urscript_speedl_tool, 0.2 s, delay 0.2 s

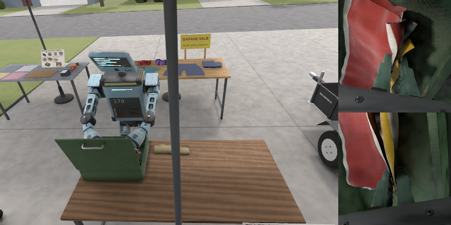R -519 1210 1168, 15 86 49, -3 50 -87, 8. L -386 1212 1161, -10 86 49, -4 49 -87, 11. Base. Camera 1265, -3 56 83, 100 5 0

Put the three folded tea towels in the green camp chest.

speedl(in_tool([-0.002, -0.013, 0.017, 0.02, 0.01, 0.00]), a=5) # right
rq_move(165) # right
speedl(in_tool([0.000, -0.014, 0.015, 0.01, -0.02, 0.01]), a=5) # left
rq_move(169) # left
set_base([0.000, 0.000, 0.00])
